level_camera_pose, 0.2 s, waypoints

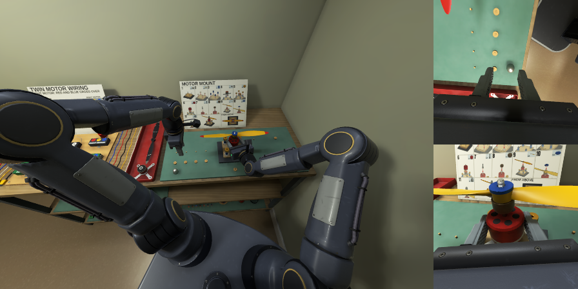R 90 602 501, -32 26 91, 94 0 33, 57. L -160 526 390, 1 100 0, 7 0 -100, 42. Base. Head 20 52. Camera 716, 0 79 62, 100 0 0
R523650375468526591594500533057 L460631348501600500507500400042 B500500500 E500500

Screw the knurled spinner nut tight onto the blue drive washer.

R523650375468526591594500533047 L450640343500600500507500400042 E499500
